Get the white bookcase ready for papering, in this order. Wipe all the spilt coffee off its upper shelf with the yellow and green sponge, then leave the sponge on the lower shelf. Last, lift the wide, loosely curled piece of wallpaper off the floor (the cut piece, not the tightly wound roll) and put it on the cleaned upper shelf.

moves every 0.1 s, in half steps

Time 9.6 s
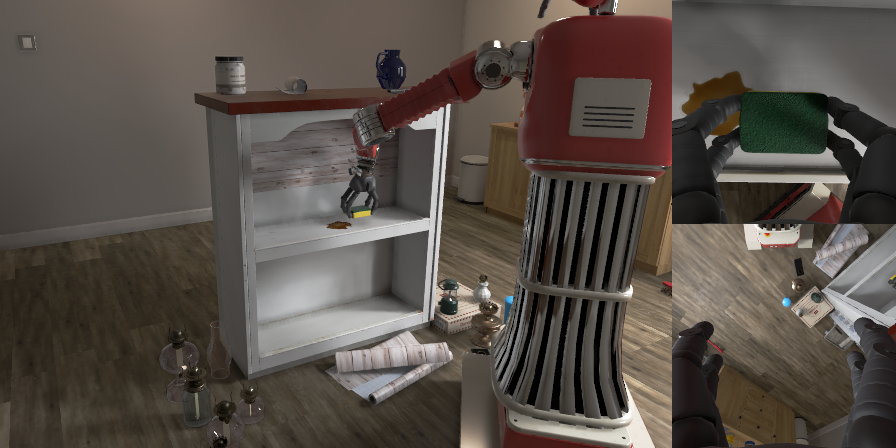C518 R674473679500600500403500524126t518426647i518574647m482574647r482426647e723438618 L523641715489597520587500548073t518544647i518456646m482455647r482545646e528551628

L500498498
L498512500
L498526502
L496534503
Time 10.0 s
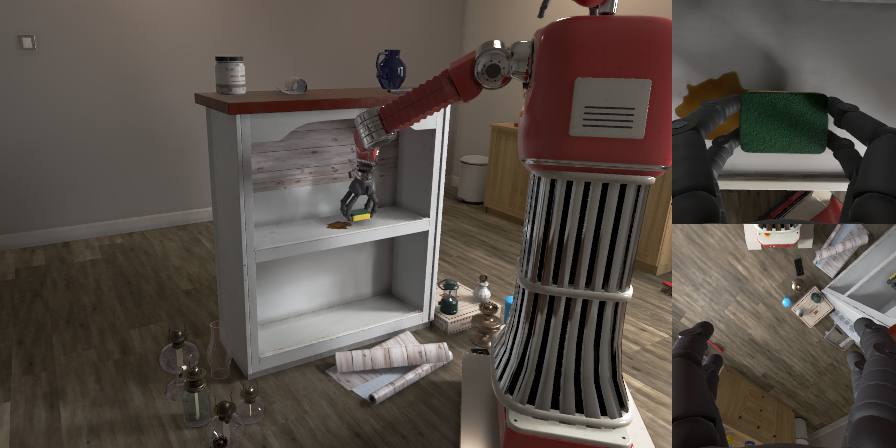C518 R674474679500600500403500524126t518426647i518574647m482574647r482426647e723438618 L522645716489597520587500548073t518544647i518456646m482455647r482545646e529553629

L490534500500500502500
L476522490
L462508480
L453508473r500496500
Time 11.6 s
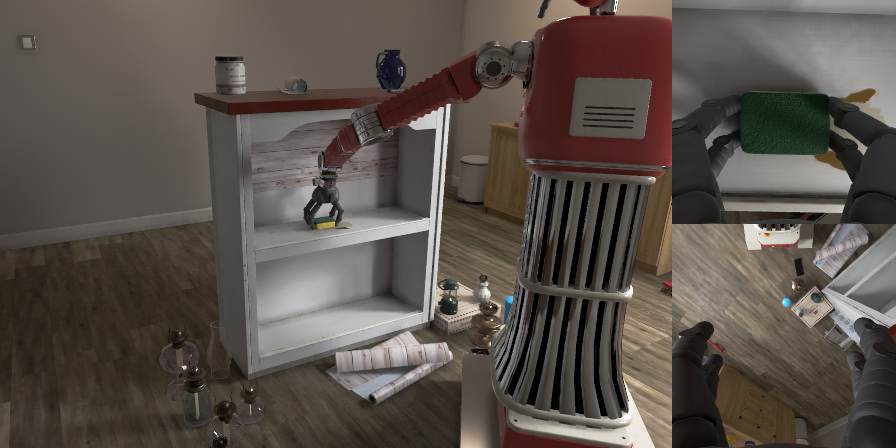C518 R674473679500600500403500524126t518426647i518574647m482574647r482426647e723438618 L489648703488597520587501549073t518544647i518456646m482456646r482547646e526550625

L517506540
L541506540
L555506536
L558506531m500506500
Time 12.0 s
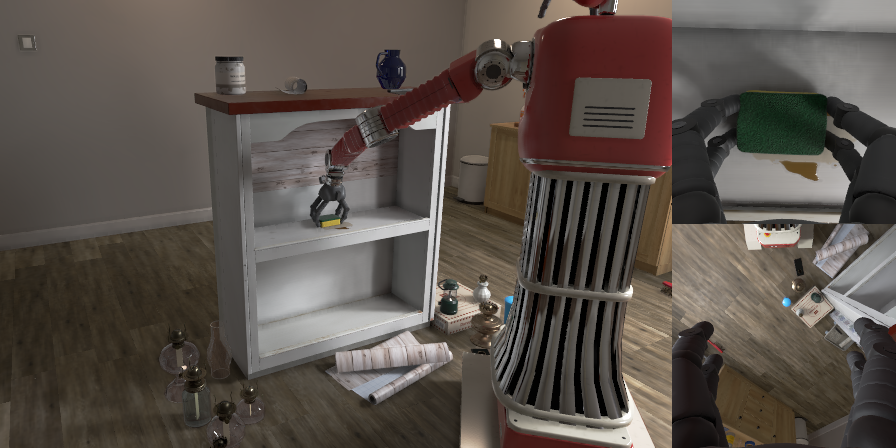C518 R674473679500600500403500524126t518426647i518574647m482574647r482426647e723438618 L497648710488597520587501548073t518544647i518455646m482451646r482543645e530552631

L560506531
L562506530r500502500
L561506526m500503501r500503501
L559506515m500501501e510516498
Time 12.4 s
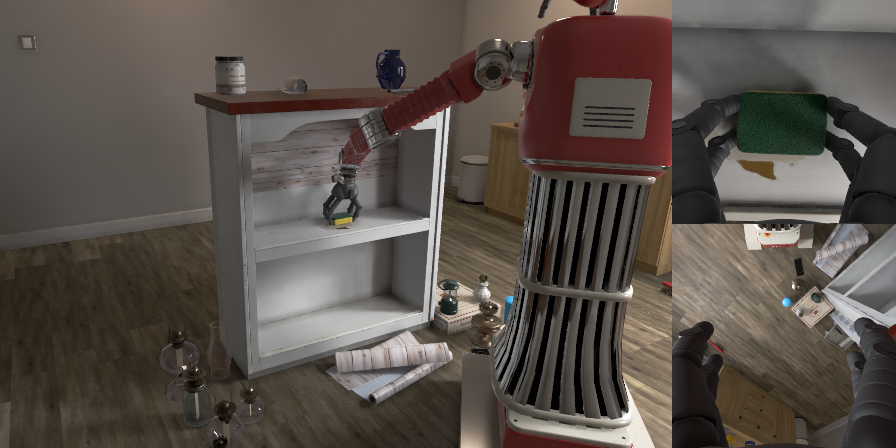C518 R674473679500600500403500524126t518426647i518574647m482574647r482426647e723438618 L508648716488597520587501548073t518544647i518455646m482451646r482543645e532554633

L555506499
L531508477
L503508459
L476508455
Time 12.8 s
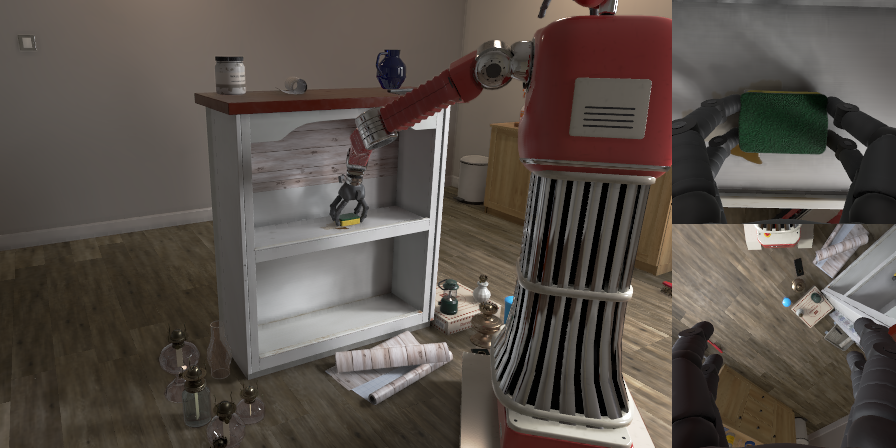C518 R674473679500600500403500524126t518426647i518574647m482574647r482426647e723438618 L512648712488597521588501548073t518544647i518455646m482453647r482547646e529553629

L455508459
L445508462m500497500r500497500
L443508465m500495500
L441508465m500493500r500497500
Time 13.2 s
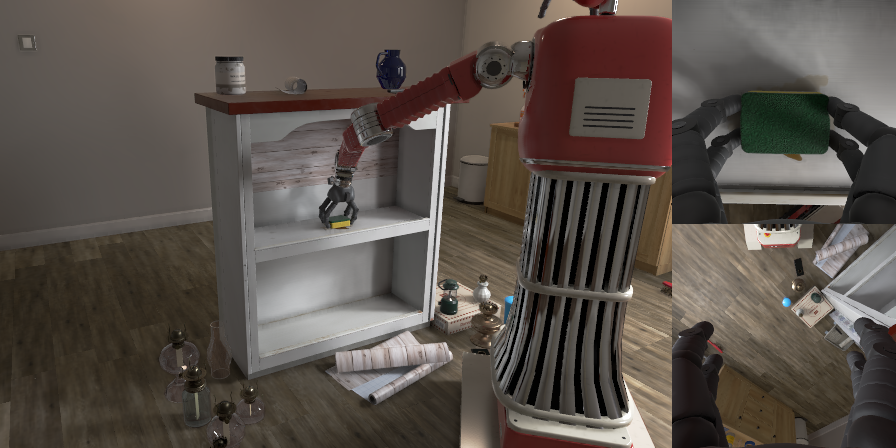C518 R674473679500600500403500524126t518426647i518574647m482574647r482426647e723438618 L502648706488597520587500549073t518544647i518456646m482455646r482548646e526550624

L443506465
L451506460m500495501
L463506458m500497501
L491506457
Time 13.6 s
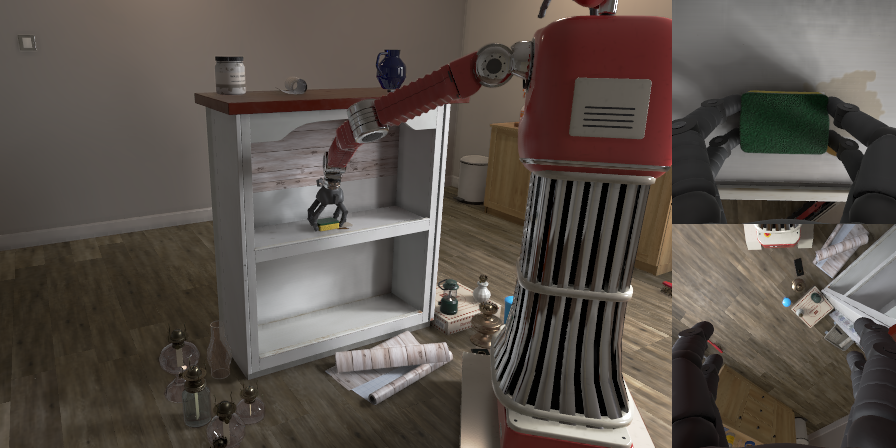C518 R674473679500600500403500524126t518426647i518574647m482574647r482426647e723438618 L493648698488597520587501549073t518544647i518455646m482453646r482548646e523548621

L525506465
L547506488
L557506511
L561506524
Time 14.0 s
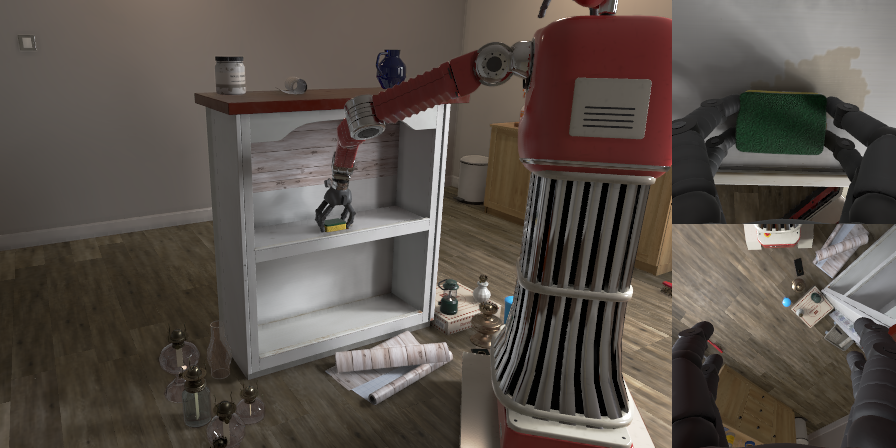C518 R674473679500600500403500524126t518426647i518574647m482574647r482426647e723438618 L502648698488597520587501548073t518544647i518455646m482448646r482543645e520545618

L561506526r500502500
L561506528
L558506529m500502500
L559506529
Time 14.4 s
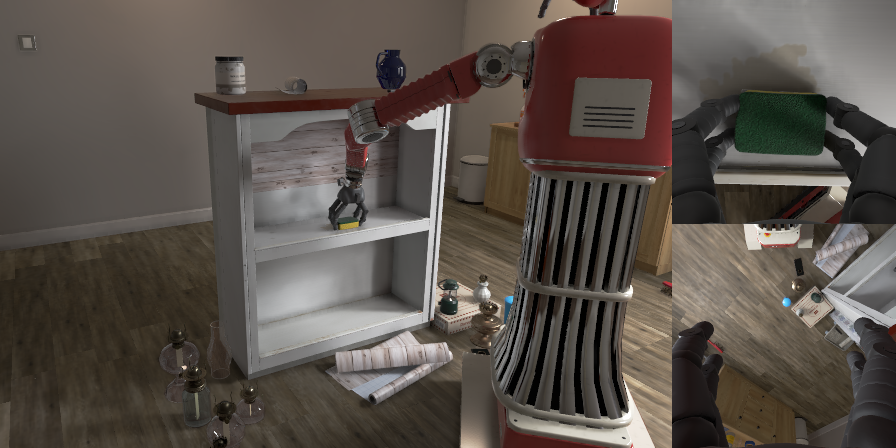C518 R674473679500600500403500524126t518426647i518574647m482574647r482426647e723438618 L513648704488597520588501548073t518544647i518455646m482446646r482543645e523548621

L557502527r500502501
L550486522
L537464516
L527442504e483474493
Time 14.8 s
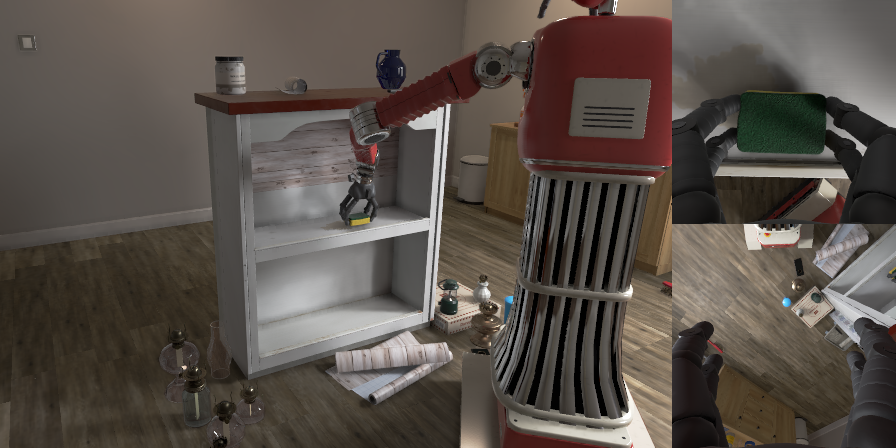C518 R674473679500600500403500524126t518426647i518574647m482574647r482426647e723438618 L522644708488597520587501548073t518544647i518455646m482448646r482546646e525549624

L529432489500498500500r500499500
L548452458500496498500
L566476432500492498500
L573492417500490498500
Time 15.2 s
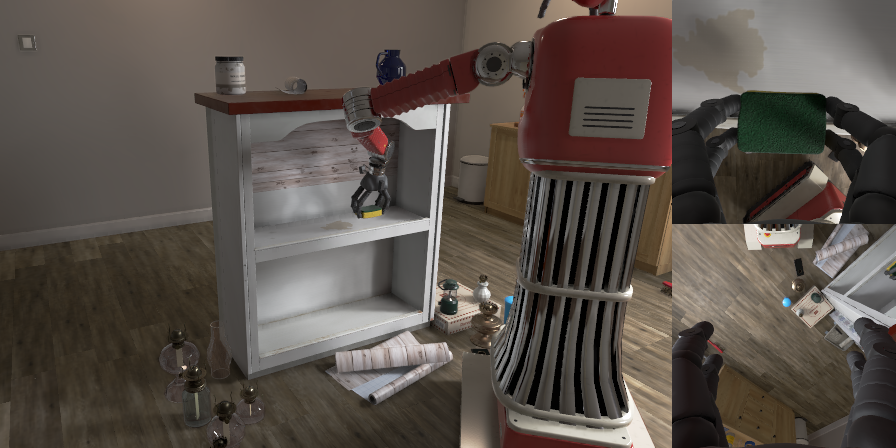C518 R674473679500600500403500524126t518426647i518574647m482574647r482426647e723438618 L533636698488597520585500552073t518544647i518455646m482449646r482546646e518540619

L575494415500490500500
L577494412498490500500
L575496415498490498500
L563496429498492498500
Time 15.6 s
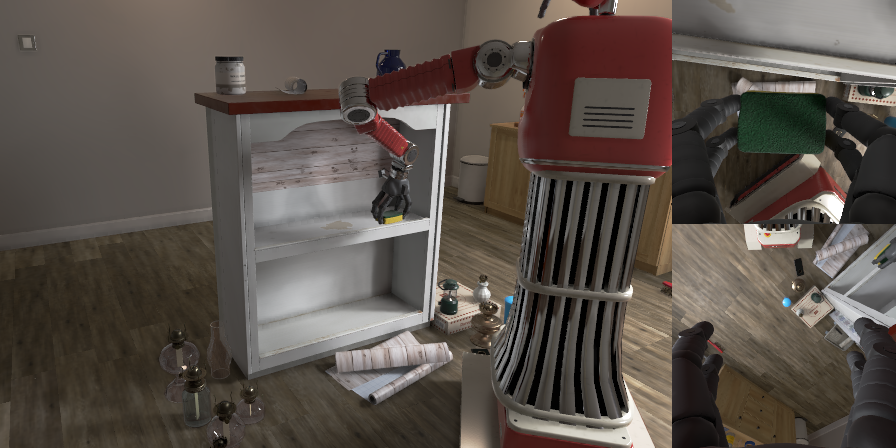C518 R674473679500600500403500524126t518426647i518574647m482574647r482426647e723438618 L549635681486597519582500558073t518544647i518455646m482449646r482546646e515533615

L546496446498494498500
L527496467500496498500
L509498490500498500500
L500498500
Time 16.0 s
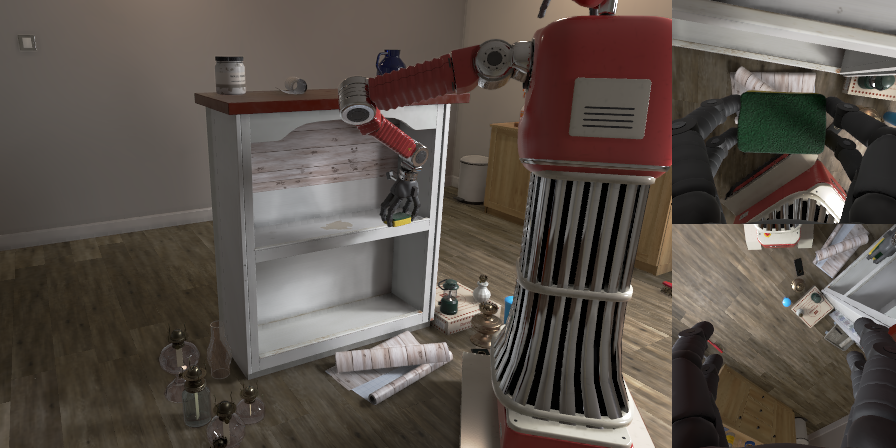C518 R674473679500600500403500524126t518426647i518574647m482574647r482426647e723438618 L554635675486597518580500560073t518544647i518455646m482449646r482546646e515533614

hold
hold
L500498498
R500500498 L500500498
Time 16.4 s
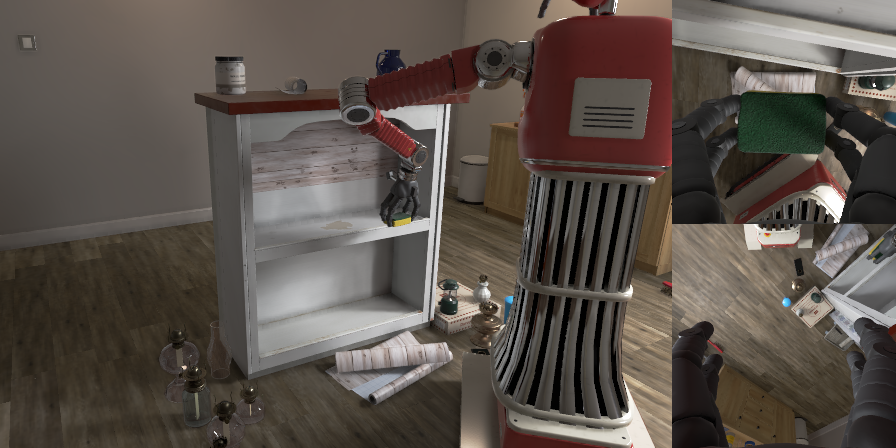C518 R674473679500600500403500524126t518426647i518574647m482574647r482426647e723438618 L554635675486597518580501560073t518544647i518455646m482449646r482546646e515533614

R500508500e515524520 L500508498e500510500
R500518500e526546536 L500518498e500516502
R503528504e527560542 L500528498e499522506
R502532502e522564537 L500532500e499526508
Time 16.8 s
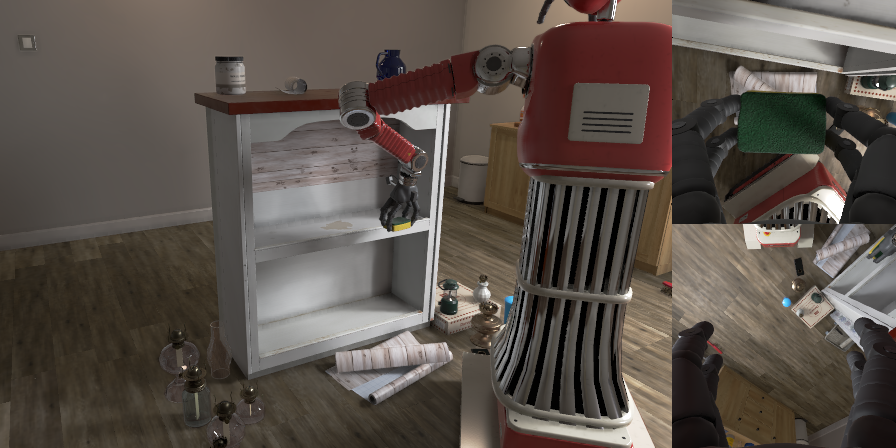C518 R674478680500600500403500524126t518426647i518574647m482574647r482426647e728445624 L554640675486597518580501560073t518544647i518455646m482449646r482546646e515536615

R500542498498500500500e521572539 L499540496e500534510
R498550500e521576541 L500548498498500500500e502540510
R500554502e523576539 L500552500e503548508
R500548500e517568532 L500546500e501542508
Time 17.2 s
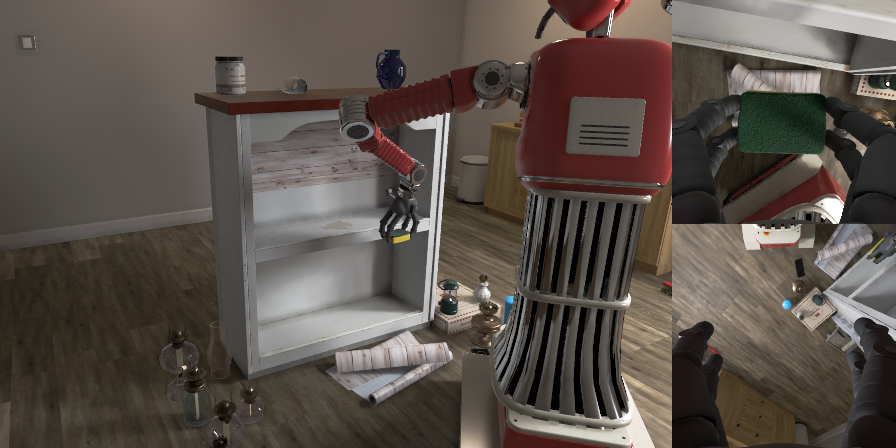C518 R674490680500600499403500524126t518426647i518574647m482574647r482426647e732461632 L554651675486598516580501560073t518544647i518455646m482449646r482546646e515545617

R500540498e511562527 L500540498e500532512
R500540498e511562527 L500540500e500530514
R500542500e509562527 L500542498e500532514
R500542500e508558525 L500540498e500530514
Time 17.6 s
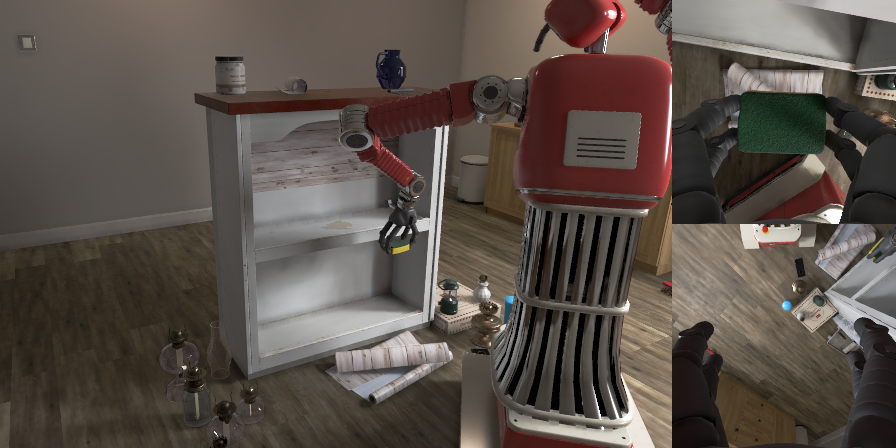C518 R674499681500600499403500524126t518426647i518574647m482574647r482426647e734474638 L554660675486598517580501560073t518544647i518455646m482449646r482546646e515552619

R499542496e508554521 L500542498e500532514
R500542498e509552519 L500542500e501532516
R500540500e507548517 L500540500e501526520
R500536498e507544515 L500538498e501524520
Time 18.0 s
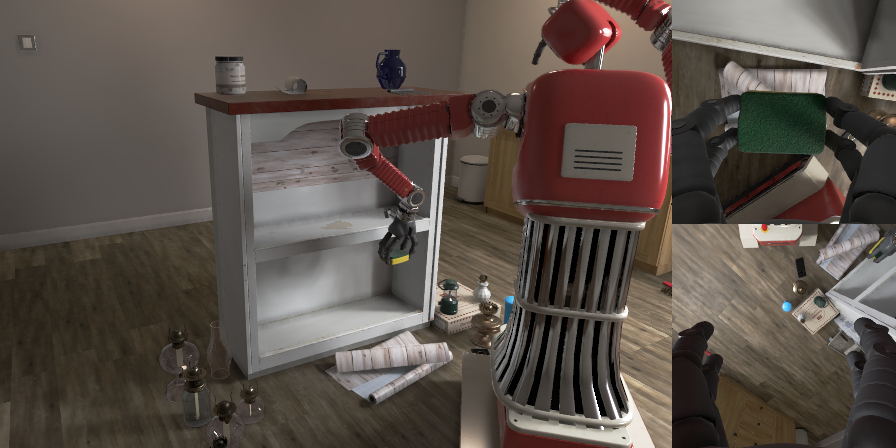C518 R674509681500600499403500524126t518426647i518574647m482574647r482426647e736485642 L554670675486598517580501560073t518544647i518455646m482449646r482546646e515558623

R500534498e506540513 L500536498e501524518
R500534498e506538511 L500534498e501524518
R500538498e508542513 L498538500e501526520
R500542498e509546515 L500542498e504530522
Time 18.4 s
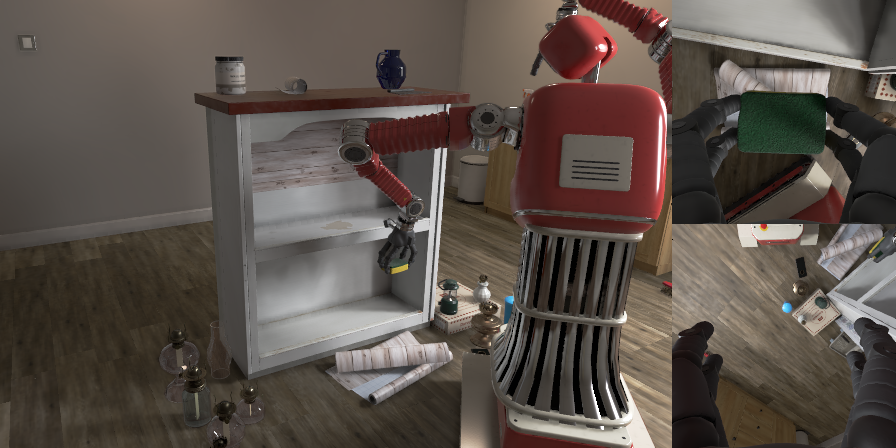C518 R674517681500600499403500524126t518426647i518574647m482574647r482426647e738494644 L554678674486598517580501560073t518544647i518455646m482449646r482546646e516563627

R500542498e509546515 L500542500e504528524
R499540496e508544513 L500538500e505524528
R499540496e509544515 L500540500e505526530
R500538498e507544515 L500540500e505524530
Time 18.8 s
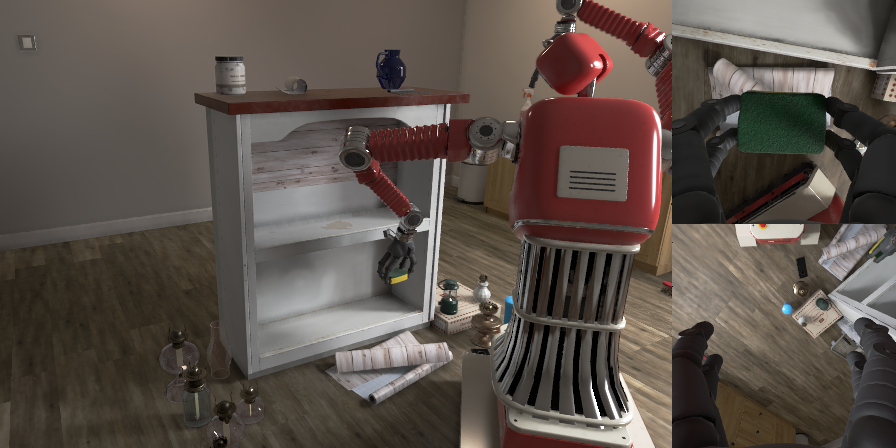C518 R674526680500600499403500524126t518426647i518574647m482574647r482426647e739503648 L554687674486598516580501560073t518544647i518455646m482449646r482546646e516568632

R500536498e506542513 L500538500e507524529
R499534496e506540511 L500534500e507520531
R499536496e506540513 L500536500e507522531
R499536496e506540513 L500536502e507524529
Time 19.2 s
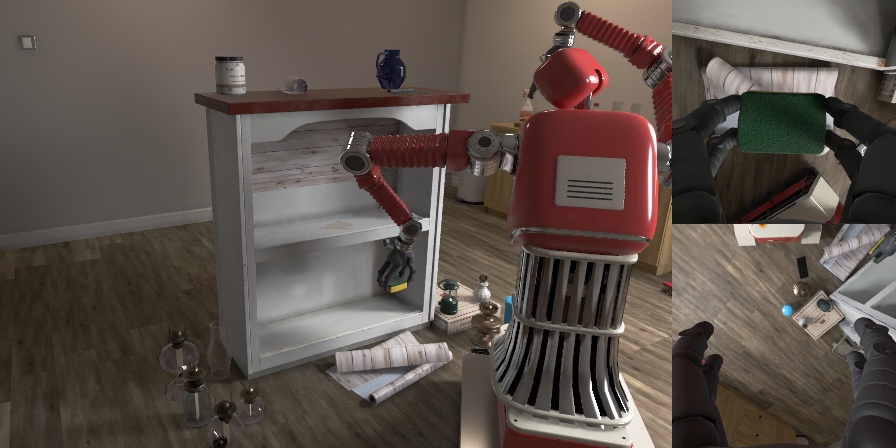C518 R674534680500600499403500524126t518426647i518574647m482574647r482426647e741512650 L554696675486598517580501560073t518544647i518455646m482449646r482546646e518573639

R499534496e504538512 L502534500e507524527
R499526494e502536510 L500526502502500500500e510514533
R499518494502500500500e499530508 L500520502e510506533
R497508496 L500510502e505504519
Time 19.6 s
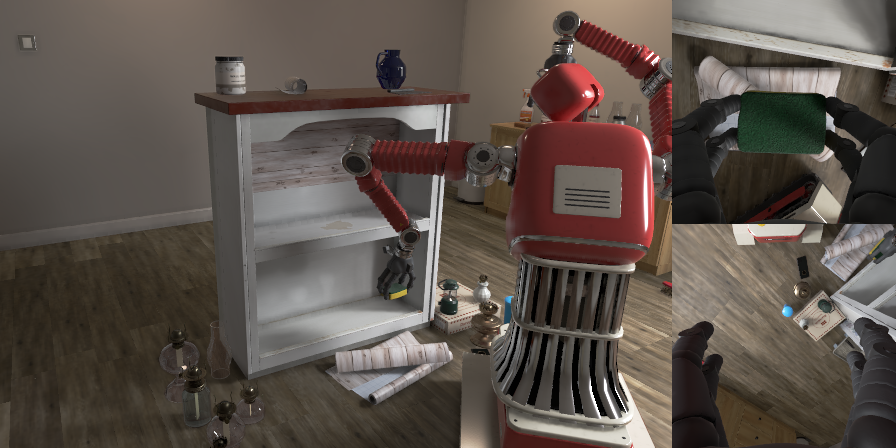C518 R674540680500600500403500524126t518426647i518574647m482574647r482426647e741519652 L554701675486598517580501560073t518544647i518455646m482449646r482546646e519576646

R497498494 L500500500502500500500e500504502
hold
hold
R500502500 L500500498
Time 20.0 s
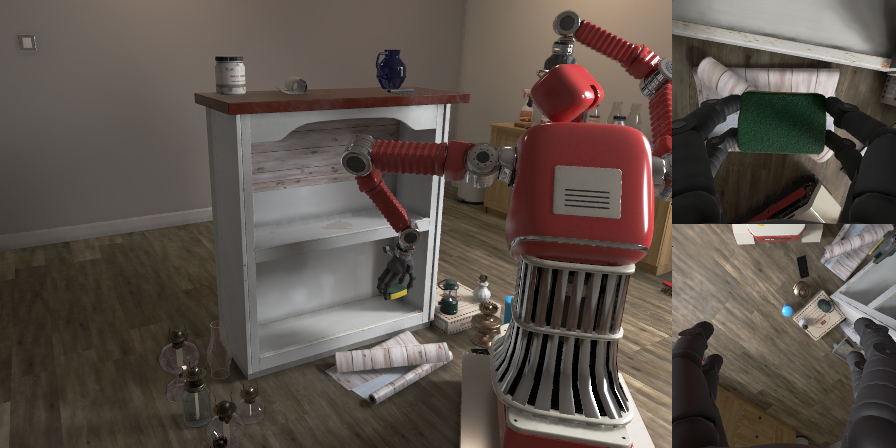C518 R674540679500600500403500524126t518426647i518574647m482574647r482426647e741519652 L554701675486597518580500560073t518544647i518455646m482449646r482546646e520576646

hold
hold
L500510498
L497528496500502500500
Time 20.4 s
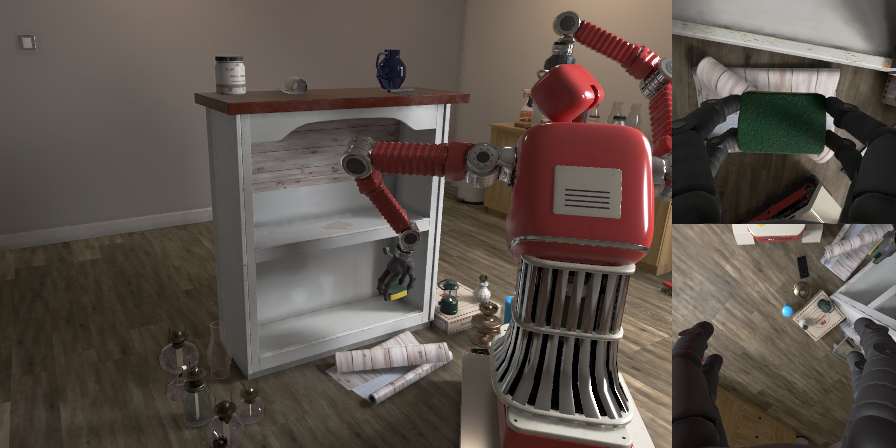C518 R674540679500600500403500524126t518426647i518574647m482574647r482426647e741519652 L554703675486597518580500560073t518544647i518455646m482449646r482546646e519577645

L493554497498504498500
L490576500
L484590511502504500500e503614433
L478590524505506503500
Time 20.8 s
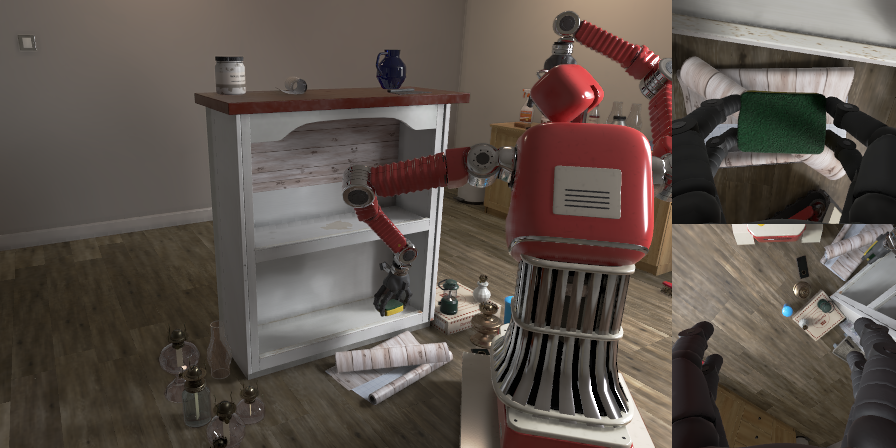C518 R674540679500600500403500524126t518426647i518574647m482574647r482426647e741520652 L551720677487597518582500557073t518544647i518455646m482449646r482546646e518597633

L469574546507506505500
L460556561509502507500
L452536577513502508500
L451520583513500508500
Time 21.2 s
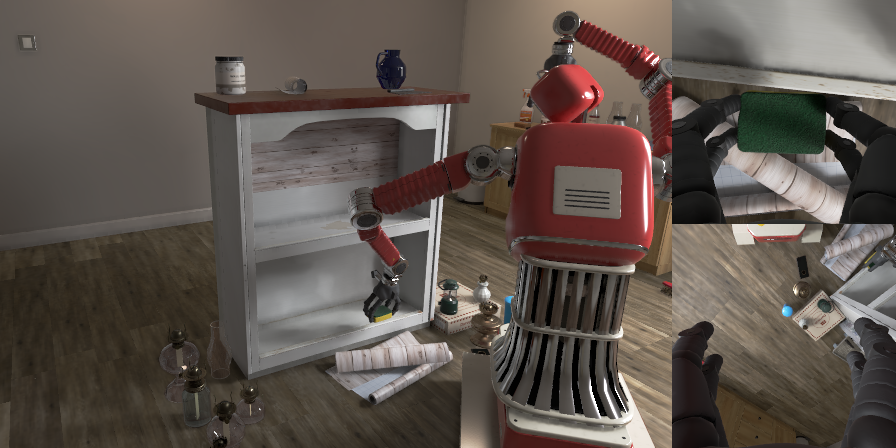C518 R674540679500600500403500524126t518426647i518574647m482574647r482426647e741520652 L542731691483595525583500555073t518544647i518455646m482449646r482546646e523613629

L451512585514500510500
L452510587516500510500
L458518576513500508500
L467528556511500506500
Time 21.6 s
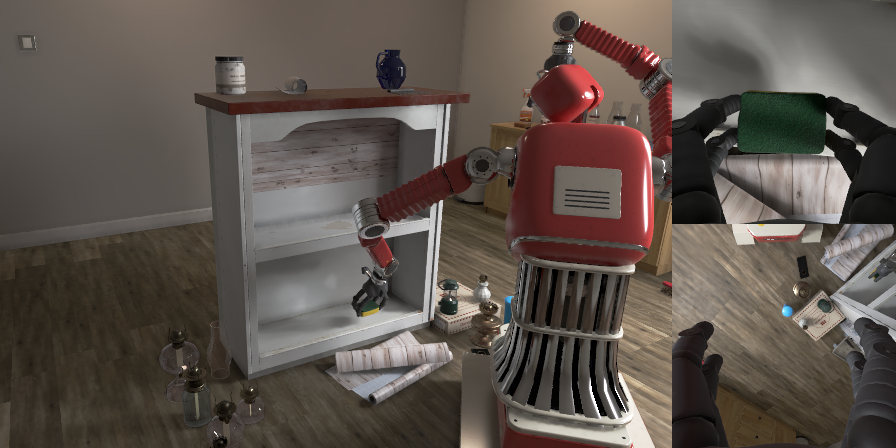C518 R674540679500600500403500524126t518426647i518574647m482574647r482426647e741520652 L533735708477592533583500556073t518544647i518455646m482449646r482546646e528621632

L479536534
L492538515
L499534504
L500532498
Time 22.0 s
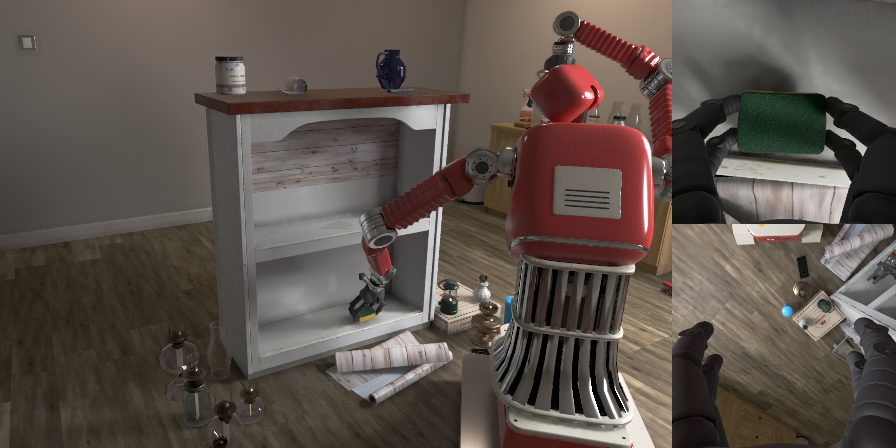C518 R674540679500600500403500524126t518426647i518574647m482574647r482426647e741520652 L531743711476591535583500556073t518544647i518455646m482449646r482546646e534629634

L500522498
hold
hold
Lt500502500i500499500m500506500r500500501
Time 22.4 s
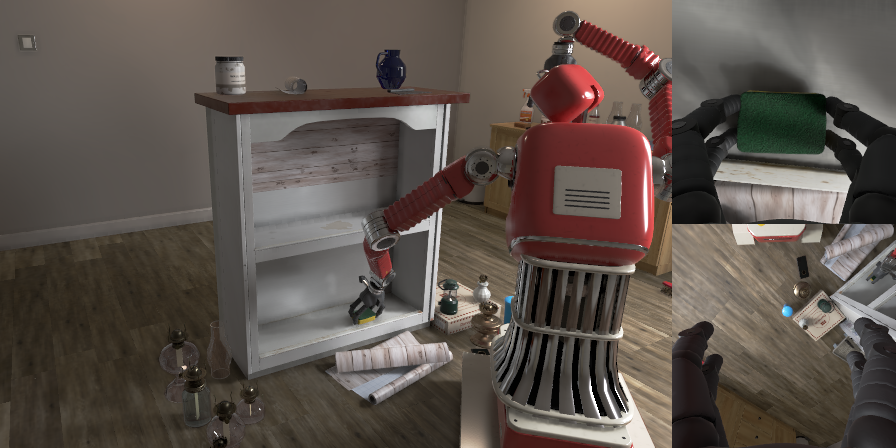C518 R674540679500600500403500524126t518426647i518574647m482574647r482426647e741520652 L531745711476591535583500556073t518544647i518455646m482448646r482546646e536632634

Lt500506500i500495500m500503500r500504501
Lt500511500i500491500m500500501r500508501
Lt500514500i500487500m500494501r500514501
Lt500510500i500489500m500490501r500517500
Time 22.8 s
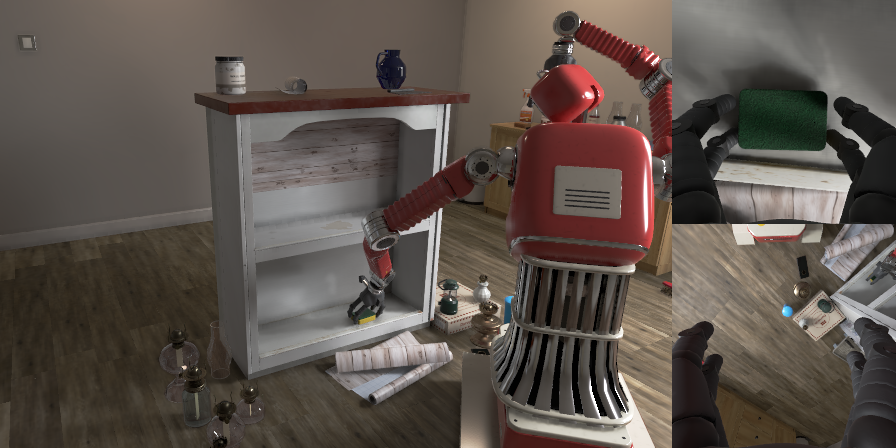C518 R674540679500600500403500524126t518426647i518574647m482574647r482426647e741520652 L531745711477591535583500555096t518556647i518445647m482449647r482554647e536631634

Lt500504500i500494500m500489500r500515499
Li500499500m500489500r500507499
Lm500491499r500498500
Lr500495500
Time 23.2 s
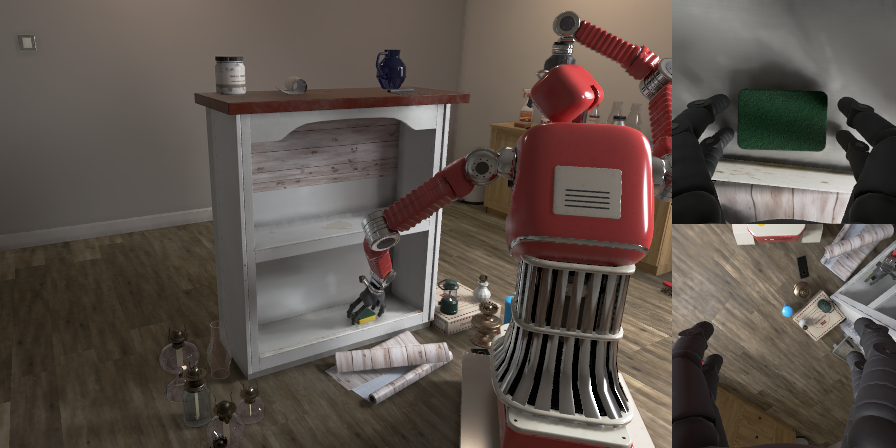C518 R674540679500600500403500524126t518426647i518574647m482574647r482426647e741520652 L531745711476591535583501556101t518558647i518441647m482439647r482563646e536632635

hold
Lr500495501
Lm500499500
Lm500501500r500496501
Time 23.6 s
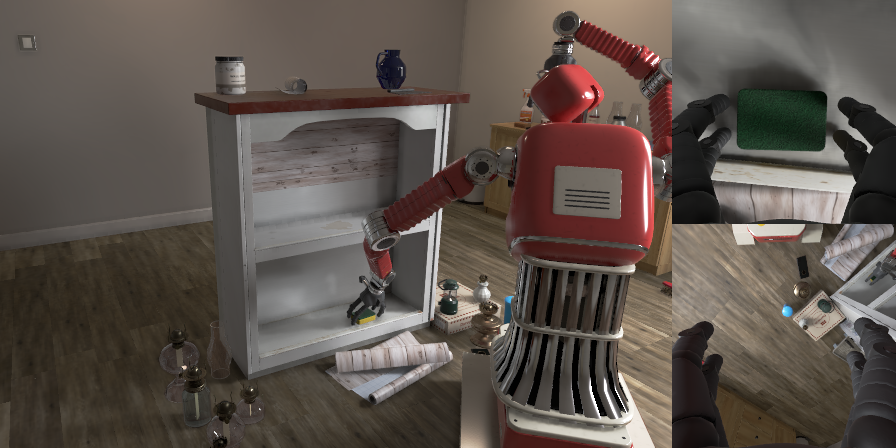C518 R674540679500600500403500524126t518426647i518574647m482574647r482426647e741520652 L531745711477591535583500555101t518558647i518441647m482437646r482560646e536632635

hold
L499488496m500502500r500496500
L503470491m500503500r500495500
L508450485500496500500m500503500r500499500
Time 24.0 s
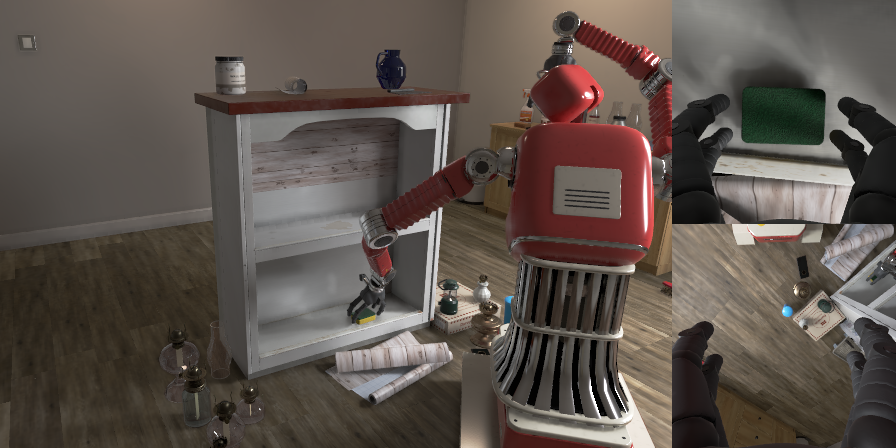C518 R674540679500600500403500524126t518426647i518574647m482574647r482426647e741520652 L531741710476591535583500556101t518558647i518441647m482439646r482556647e534630634

L514438473500492498500m500503500r500501500
L520446460497482492500r500502500
L528466449494474489500
L531484442491468485500
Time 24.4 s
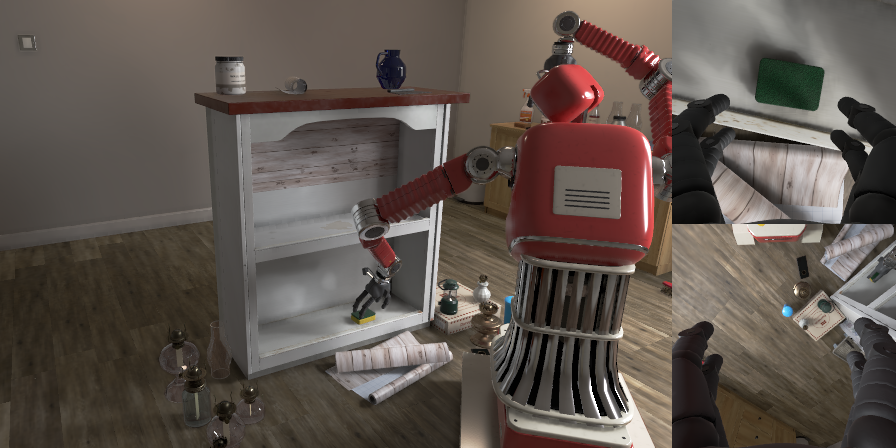C518 R674540679500600500403500524126t518426647i518574647m482574647r482426647e741520652 L536733701477593529574497567101t518558647i518441647m482441646r482558647e528621629

L531490442491466485500
L529490442491464485500e490486487
L529494442492466487500
L527498443492466487500
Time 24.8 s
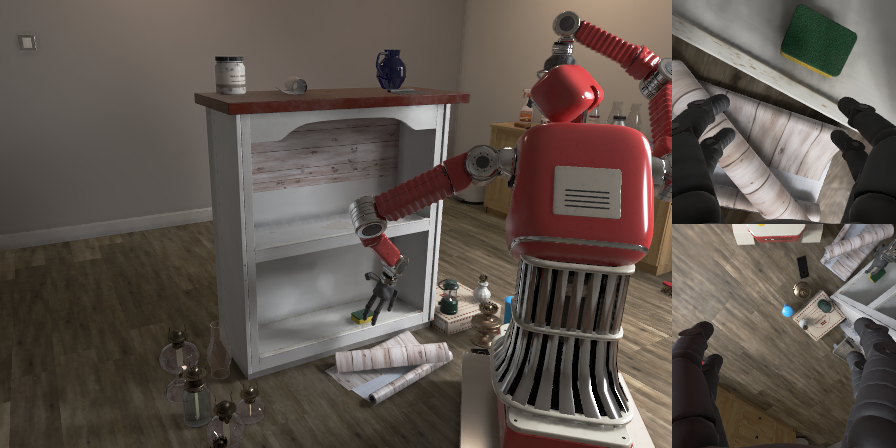C518 R674540679500600500403500524126t518426647i518574647m482574647r482426647e741520652 L543732688480596518554495584101t518558647i518441647m482441646r482558647e525618626

L526502439491466485500
L524504439493466485500
L522506440493466485500
L521508442491466485500
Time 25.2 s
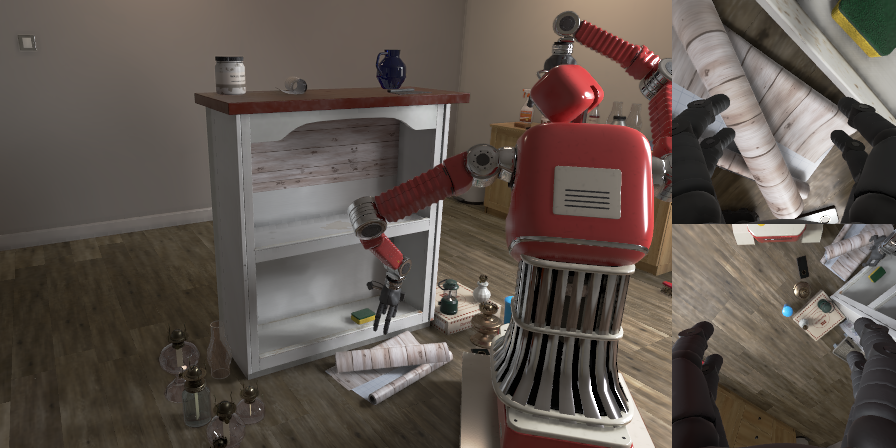C518 R674540679500600500403500524126t518426647i518574647m482574647r482426647e741520652 L548733675488599509531495595101t518558647i518441647m482441646r482558647e525617621

L522512440491466485500
L520512440492466487500
L518512440494466487500
L516510449494472487500
